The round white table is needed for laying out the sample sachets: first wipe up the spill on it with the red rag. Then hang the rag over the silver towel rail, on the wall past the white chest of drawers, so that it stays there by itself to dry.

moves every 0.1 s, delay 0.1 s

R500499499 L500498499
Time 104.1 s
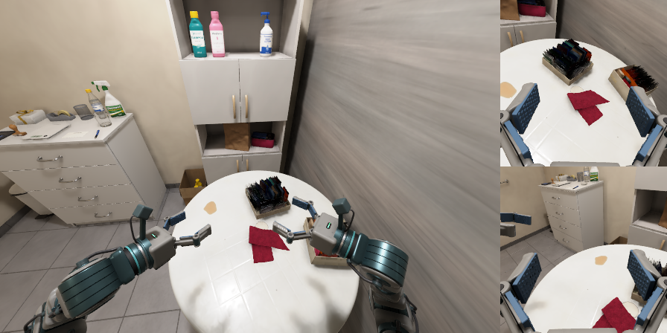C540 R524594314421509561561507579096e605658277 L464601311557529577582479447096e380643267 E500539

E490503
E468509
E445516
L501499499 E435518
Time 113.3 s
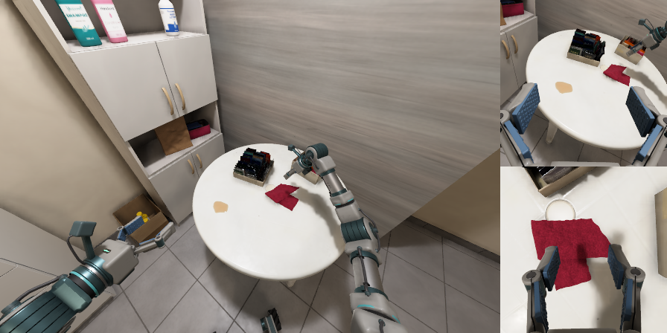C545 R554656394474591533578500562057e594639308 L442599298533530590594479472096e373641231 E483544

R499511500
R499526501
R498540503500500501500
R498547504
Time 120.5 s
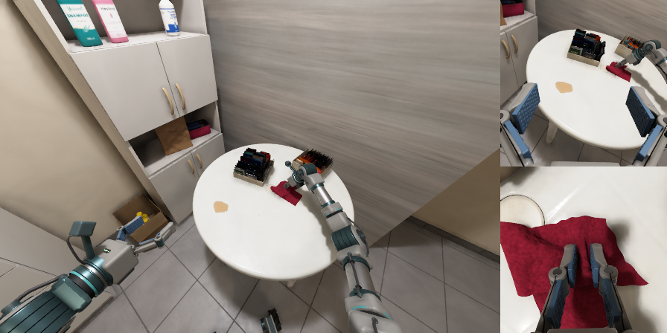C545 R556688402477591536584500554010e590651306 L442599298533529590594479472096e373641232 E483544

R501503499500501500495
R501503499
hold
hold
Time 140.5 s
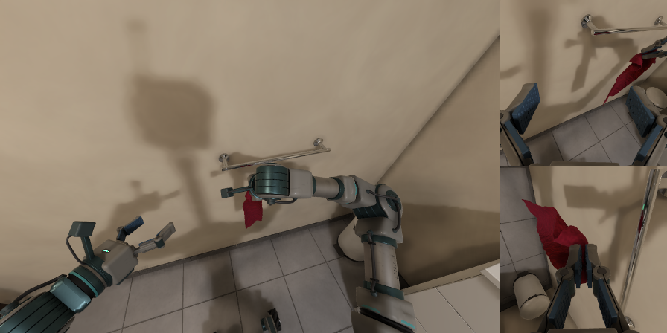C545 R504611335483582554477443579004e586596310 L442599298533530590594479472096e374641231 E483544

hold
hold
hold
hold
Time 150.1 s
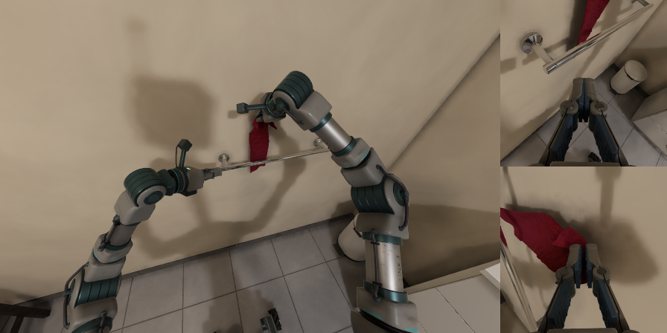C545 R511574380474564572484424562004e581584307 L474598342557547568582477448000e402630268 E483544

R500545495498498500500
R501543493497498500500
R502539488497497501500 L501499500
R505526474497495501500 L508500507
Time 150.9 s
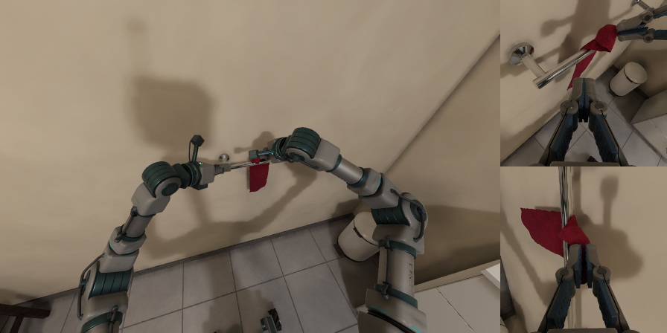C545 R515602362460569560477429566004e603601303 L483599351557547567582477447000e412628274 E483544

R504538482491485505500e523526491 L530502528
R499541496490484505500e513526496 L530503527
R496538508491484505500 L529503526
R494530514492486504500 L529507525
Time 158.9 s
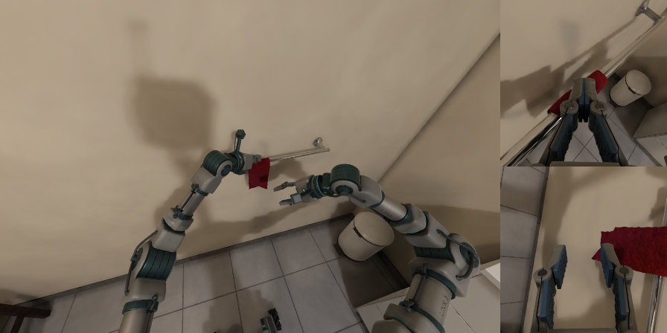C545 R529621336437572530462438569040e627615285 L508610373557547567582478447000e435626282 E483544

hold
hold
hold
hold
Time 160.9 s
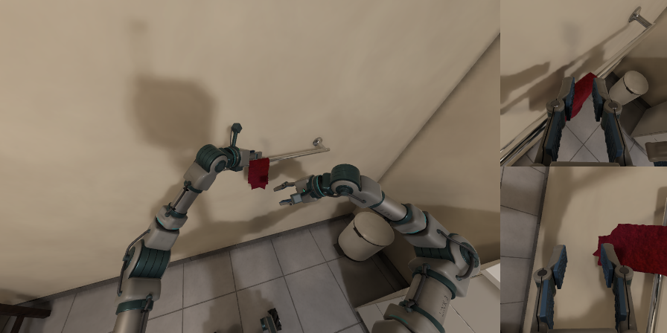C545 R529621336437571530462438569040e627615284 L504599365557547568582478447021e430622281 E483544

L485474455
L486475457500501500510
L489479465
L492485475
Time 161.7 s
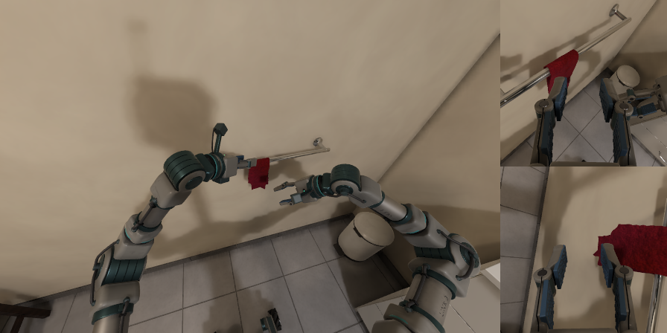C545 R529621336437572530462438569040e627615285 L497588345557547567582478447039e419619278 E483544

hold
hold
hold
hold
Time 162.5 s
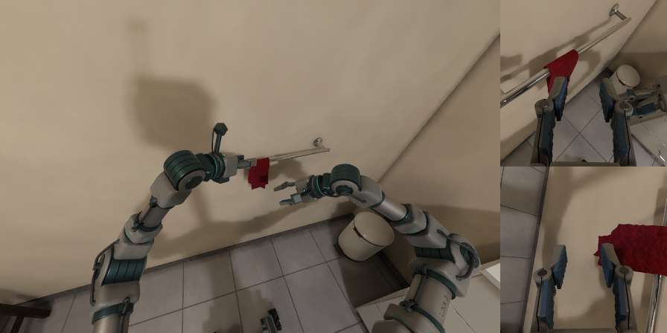C545 R529621336437572530462438569040e627615285 L498588345557547567582478446039e419619278 E483544

hold
hold
hold
hold
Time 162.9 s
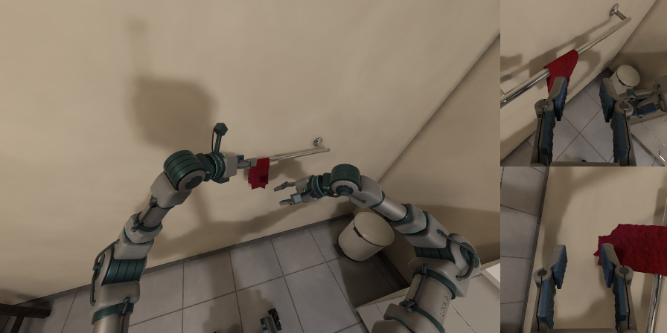C545 R529621336437572530462438569040e627615285 L497588345557547567582478446039e419619278 E483544

hold
hold
hold
hold
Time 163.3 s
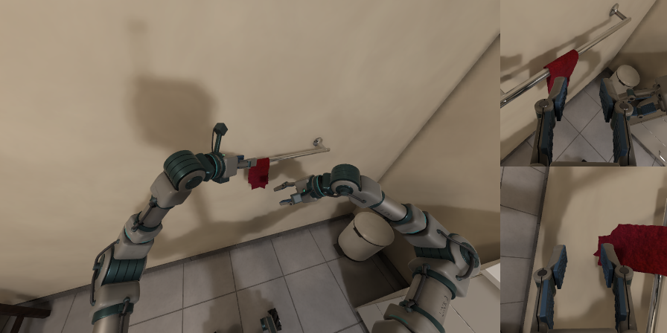C545 R529621336437572530462438569040e627615285 L497588345557547567582478446039e419619278 E483544

hold
hold
hold
hold
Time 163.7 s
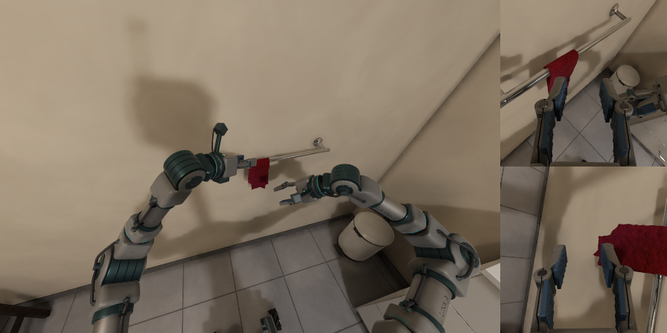C545 R529621336437572530462438569040e627615285 L497588345557547567582478446039e419619278 E483544

done
